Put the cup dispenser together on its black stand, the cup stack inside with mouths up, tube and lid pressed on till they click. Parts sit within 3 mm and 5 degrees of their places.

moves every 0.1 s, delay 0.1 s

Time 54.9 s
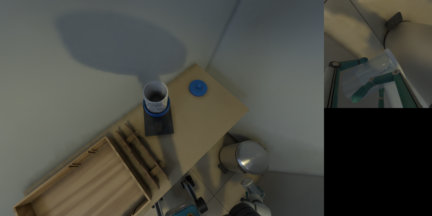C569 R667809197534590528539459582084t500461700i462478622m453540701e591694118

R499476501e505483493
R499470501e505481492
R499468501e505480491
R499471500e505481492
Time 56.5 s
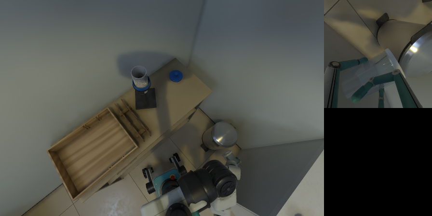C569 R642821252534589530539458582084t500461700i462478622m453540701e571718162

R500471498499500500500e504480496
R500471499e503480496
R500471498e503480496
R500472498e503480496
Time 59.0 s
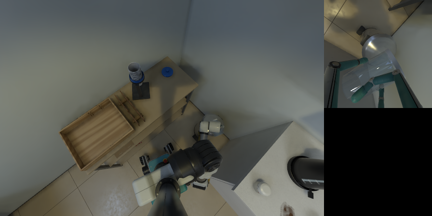C569 R610800321529593524557463574084t500461700i462478622m453540701e556746219

R488454563518490524500
R489449558522486524500
R486443552525483522500
R482436546526482519500
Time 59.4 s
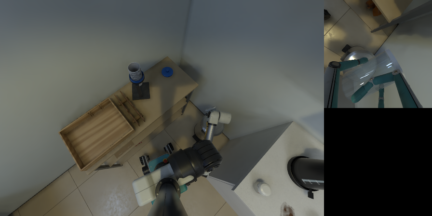C569 R603782347498589546559464573084t500461700i462478622m453540701e566748237

R479432540527481515500
R476429534527480511500
R475427530526479509500e514497521
R473426525525479506500e514497524
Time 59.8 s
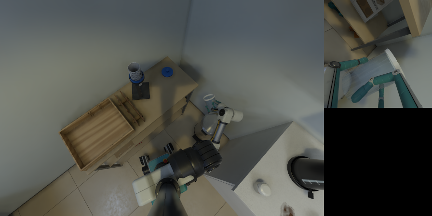C569 R595761361473572565551454572084t500461700i462478622m453540701e570748242

R472424524525480505500
R470424520524480503500
R469423519523480502500
R467424517522480501500e517491537
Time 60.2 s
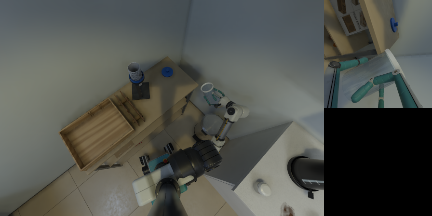C569 R583731371450547573536434566084t500461700i462478622m452540701e577746253

R463425516520480501500e516489543
R459427515517480502500e516487546
R455429513514480503500e517484548
R450432512511480504500e516481550
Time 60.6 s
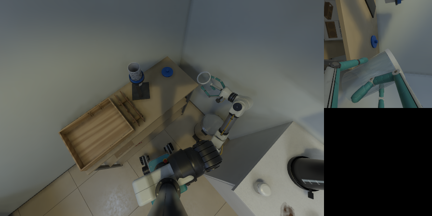C569 R569705376433530568522421557084t500461700i462478622m453540701e582742268

R446434511508481504500e513479551
R442437509505481505500
R439439507502482505500
R435443505499483507500
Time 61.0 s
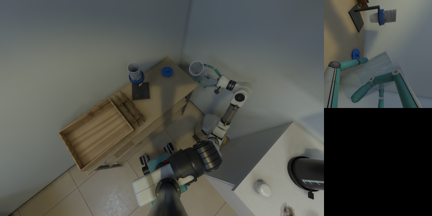C569 R549682379418521553513417554084t500461700i462478622m453540701e587734285

R432446504496484507500e498475548
R428451502493485508500
R426454501491485509500
R424457500489486509500
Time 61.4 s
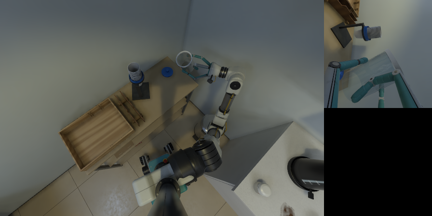C569 R528667380409517537509420559084t500461700i462478622m452540701e586727297

R423460499488486510500e475480542
R422461498487487509500e468481541
R421463497487487510500e460483539
R420463497487487509500e456483536
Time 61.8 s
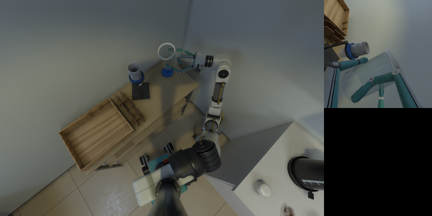C569 R502652379402511519506430571084t500461700i462478622m452540701e579719312

R421466497487487509500e451485532
R423469497488489509500
R427476497489490508500
R438489496492494506500
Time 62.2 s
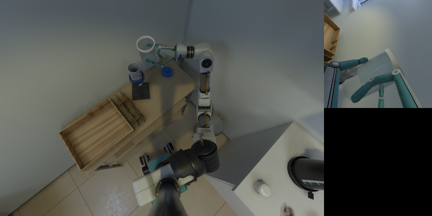C569 R475641378400502503501443582084t500461700i462478622m452540701e564713324

R451503497496497504500
R468518497
R481525497500500501500
R491520498
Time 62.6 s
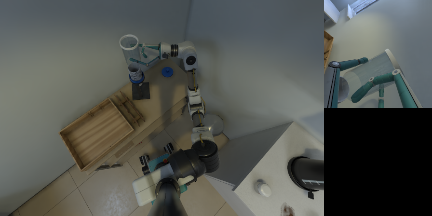C569 R456641377400497496499449586084t500461700i462478622m452540701e552715325

hold
R499502498
hold
hold
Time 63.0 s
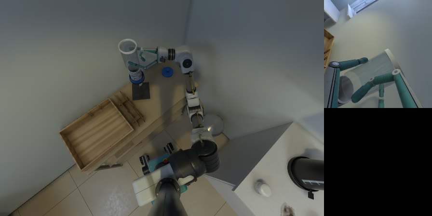C569 R455645377400496497499449586084t500461700i462478622m452540701e552717323

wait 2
R499498498
R499498497
hold
R499498497
R499498498
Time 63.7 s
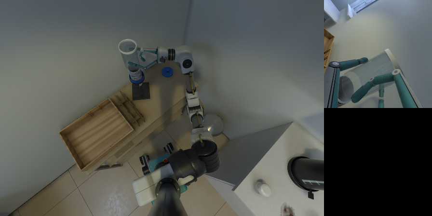C569 R455645376400497497499449586084t500461700i462478622m452540701e552717323

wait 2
R499504497500500499500
R500509497500500498500
R500514496
R501515497501500498500
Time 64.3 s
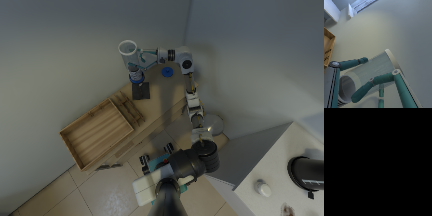C569 R455648376400498497498449586084t500461700i462478622m452540701e553718322

R500515497
R500514498
R500509498e499506495
hold
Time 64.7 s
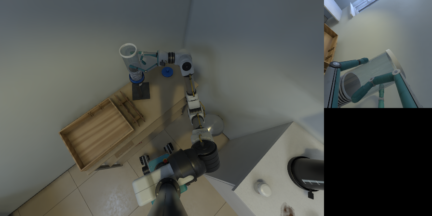C569 R455652376400499497498448586084t500462700i462478622m451541701e554720321

hold
hold
hold
R499510498
R499523498
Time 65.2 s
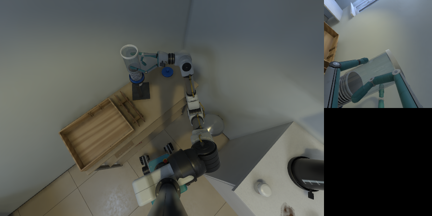C569 R455653375400499497497448586084t500462700i462478622m451541701e553721320

R499535498
R499539499
R499535499
R500529498
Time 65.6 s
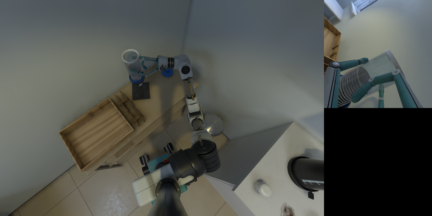C569 R455663375400499497497448586084t500462700i462478622m451541701e554726315

R500521498
R500517498
R499513498
R499513498
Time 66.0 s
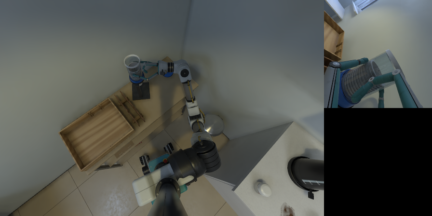C569 R455673375400499497498448586084t500462700i462478622m451541701e555729310

R499515498
R499517499
R499520499e498507492
R499523500e498507491
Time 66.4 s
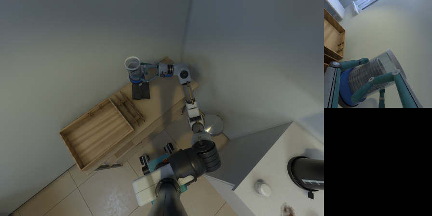C569 R455677376400498497498448585083t500464700i462478622m453543701e555731308

R499524502500500498500
R499521503
R499518503
Rt500495501
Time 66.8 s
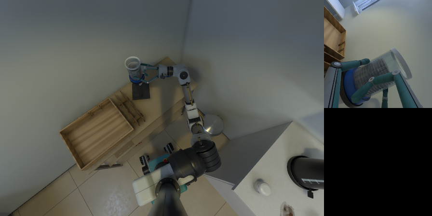C569 R455680376400497496498447585081t500467699i462478622m460551700e554733308

R499514503t500493501
R499511502t500493500
R499501497t500502499
R499495495t500512498
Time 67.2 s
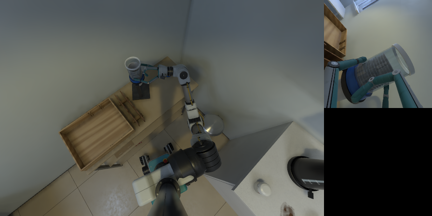C569 R455682377400498497498447585083t500456700i462478622m470547700e554733306

R499494495t500520497
hold
hold
hold
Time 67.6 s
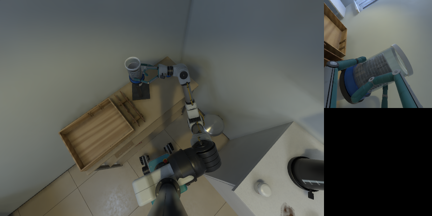C569 R455681376400499497498447585083t500456700i462478622m467545700e555732306

Rt500486500m491502501
Rt500473500m479512499
Rt500473499m477514497
Rt500481498m476512496
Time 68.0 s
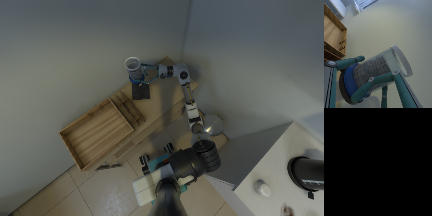C569 R455681375400499497498447585097t500443700i462478622m458548701e555733306

Rt500499500m479498499
Rt500505500m485490501
Rt500508501m492488502
Rm498491501
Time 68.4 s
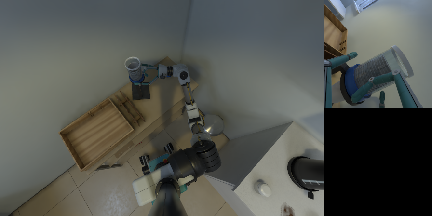C569 R455681375400499496497448585122t500430699i462478622m429553699e555733306

Rm499495500
Rm500497500
hold
hold
R516497501501500499500t500505500i539522565m504497500
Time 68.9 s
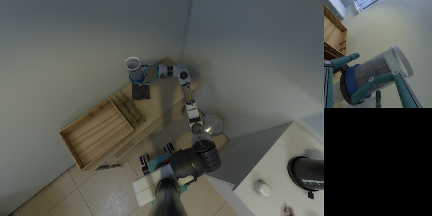C569 R455681375400499496497448585117t500435700i462478622m427543700e555733306

R533494503503501498500t500510500i562536577m509494500
R549491504507502494500t500511500m510494500
R552491504512504489500t500511500m510494500
R551494515518506481500t500511500m510494500
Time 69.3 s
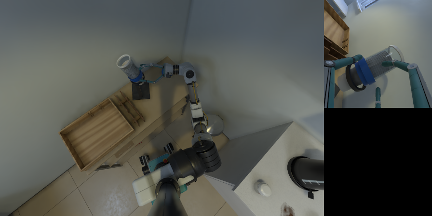C569 R468679377400505499496442582088t500447700i522513699m438536700e565730307

R548500527524507474500t500512500m510494500e540466522
R545508539527508468500t500512500i501500500m510494500
R542518544529509464500t500512500m510494500
R539527542528509461500t500513500m510494500
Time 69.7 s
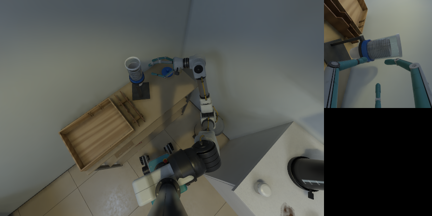C569 R485684390408536514480425563069t500463700i524514699m451529700e578717314

R536536538527508460500t500506500m510494500
R533544533523506458500t500505500m510494500
R531550530520505457500m510494500
R528552528515504455500m510494500e504479513
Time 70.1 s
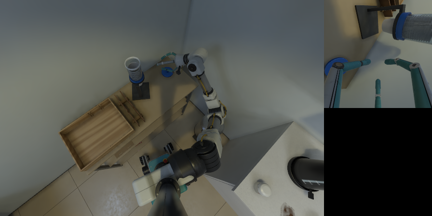C569 R497698402431564533451425545055t500471700i524514699m462522700e585709317

R525551526511502454500m510494500e491481518
R517541521505500456500t500502499i498499499m502499499
R510530515500498459500t500507498i491495498m506497498
R502519509496498467500t500499500i501500500m504498500
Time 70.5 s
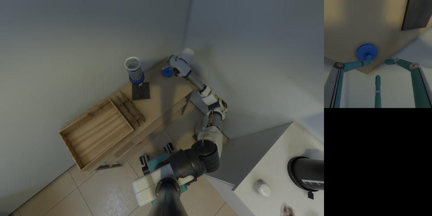C569 R508718413476588542417459538043t500475699i522512698m471517699e581700326

R499513506495498475500i503502501
R497508503496499486500
R499503500498499493500
hold
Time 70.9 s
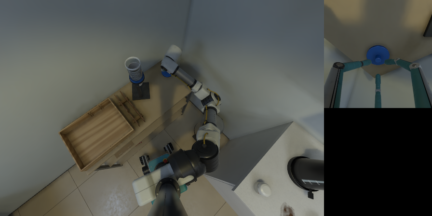C569 R510722414496593537409481538044t500472700i524514699m475515699e573696331

hold
hold
R498509504
R497520509
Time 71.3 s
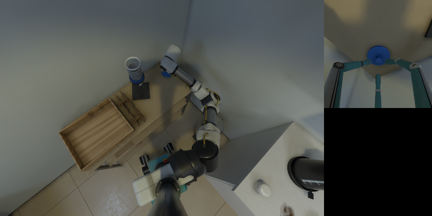C569 R510722415496593537409481537044t500472700i524514699m475515699e572696332

R496533514
R496539516
R497536514
R498529511
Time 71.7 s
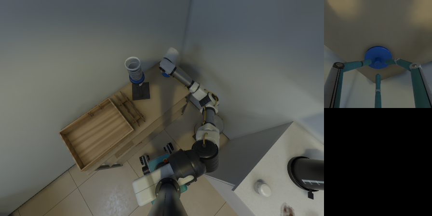C569 R509735420496593537409482537044t500472700i524514699m475515699e570700331

R499517506
hold
hold
hold
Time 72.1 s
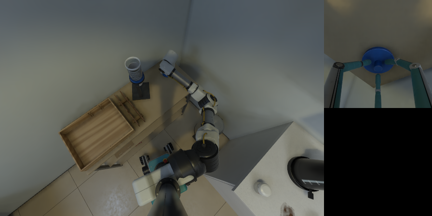C569 R508740422496593537409482537044t500472700i524514699m475515699e570701330

Rt500514500i489494500m512493500
Rt500516499i481489496m519489496
Rt500517498i481489495m519489495
Rt500518496i480488492m520488492
Rt500519495i479488491m521488491
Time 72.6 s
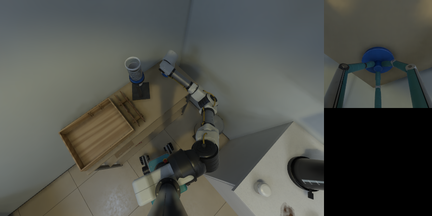C569 R508740422496593537409482537020t500484700i514508699m486508699e570701330

hold
R499499499i479487491m520487491
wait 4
R499499500
hold
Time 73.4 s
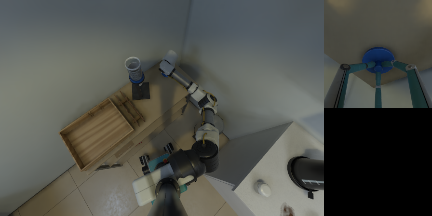C569 R508740422497593537409482537019t500485700i514509699m486509699e569701330

hold
hold
hold
R500484499499498502500
R500470500497494505500
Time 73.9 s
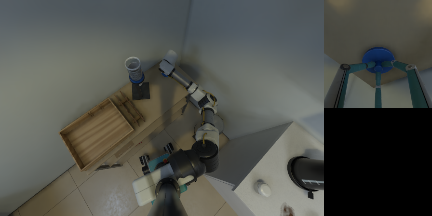C569 R508740422496593537409482537019t500485700i514509699m486509699e569701330

R502461502494488510500
R503462501492483514500
R501456498490479517500
R496445494490477518500
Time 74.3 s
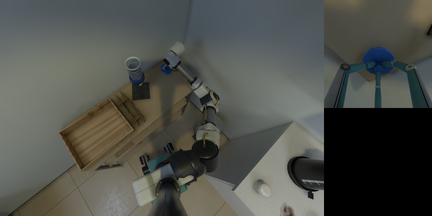C569 R508727422478594526407471523019t500485700i514509699m486508698e572694333

R490430490491477517500
R486421486493478515500e493458518
R483417484495481512500e495449518
R482415483496484510500e501439515
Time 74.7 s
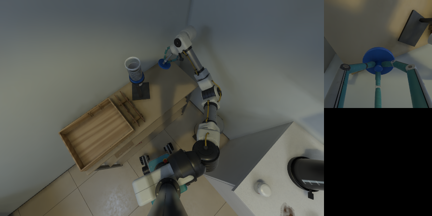C569 R502702417456589509410455503019t500485700i514509699m486508698e571681338

R480415481498486507500e501435512
R478416478499488505500e497435510
R472420474501489502500e492439507
R466424470502491499500e488440504
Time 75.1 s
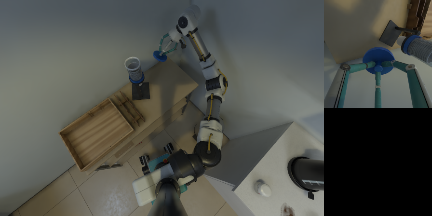C569 R496677411450586501414450491019t500485700i514509699m486508698e571664341

R456432464505493496500e484443503
R448441458506495493500e479448501
R438457452508497489500e473452500
R432470448509499485500e465453499
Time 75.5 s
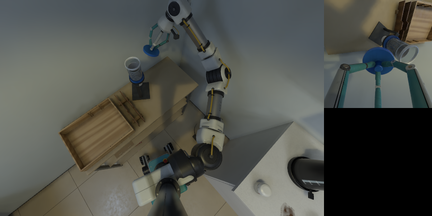C569 R481654399454589501412455482019t500485700i514509699m486508698e566645342

R430482446510502481500e459450495
R434489449511504480500e452447492
R449496460509505482500e458453489
R467502473507504486500e468466490
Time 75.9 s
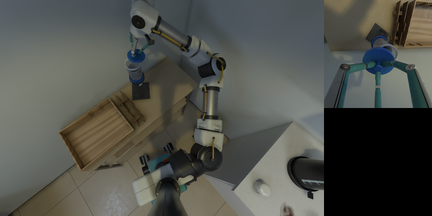C569 R458649382478596515404481480019t500485700i514509699m486508698e549623340

R485504487504503492500e483482494
hold
hold
hold
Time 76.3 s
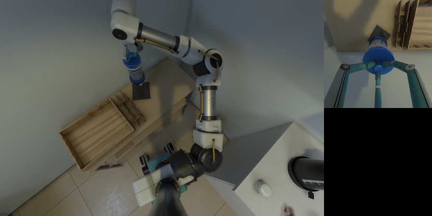C569 R455650379485597519402489482019t500485700i514509699m486508698e545618338

hold
hold
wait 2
R499499497
R499499497500500499500
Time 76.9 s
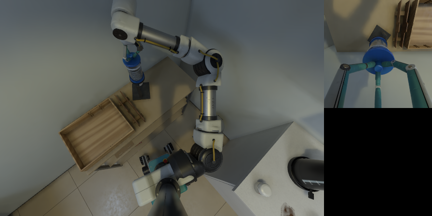C569 R455650379485597518402488482019t500485700i514509699m486508698e545618338

hold
hold
hold
R499504498504500500500
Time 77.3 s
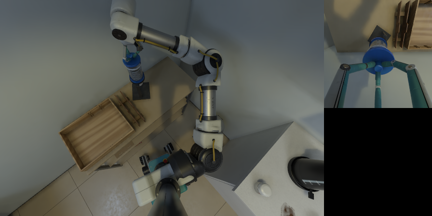C569 R455650378486597518402489482019t500485700i514509699m486508698e544617338

R499510498506500500500
R500515497506500500500
R500514498504500500500
R500513498
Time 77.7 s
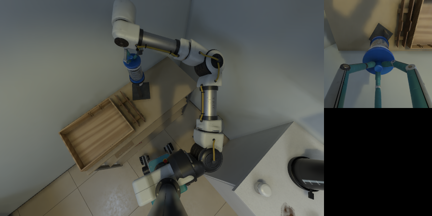C569 R455654379486596524402490482019t500485700i514509699m486508698e547620339

R499512498
R500512498
R500511499
R499511499
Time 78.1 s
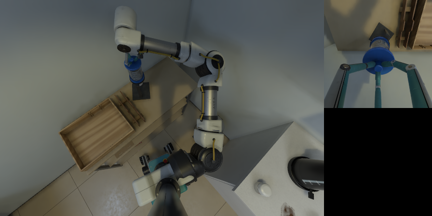C569 R455658379485596525402490481019t500485700i514510698m486508698e548622340

R499513499
R499514499
R499514500
hold
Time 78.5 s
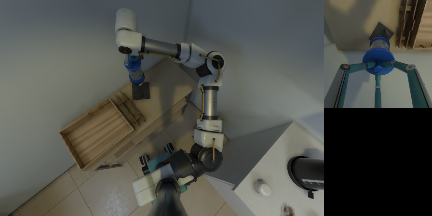C569 R455659380485595526402490481019t500486700i513510698m485508698e548623341

R498512500
R498505500
R498499500
R498497500e501496498
